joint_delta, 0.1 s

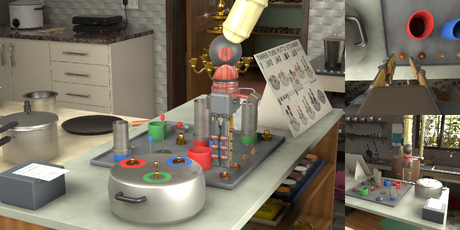R joints -26 17 37 99 0 27 21, 477 214 67, -1 -1 -100, 9 -100 1, 44. Torso joints 303. Base. Camera -153 1505 571, 50 -82 -26, -85 -52 -1

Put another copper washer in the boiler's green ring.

R500509504495500492500500 B500500500
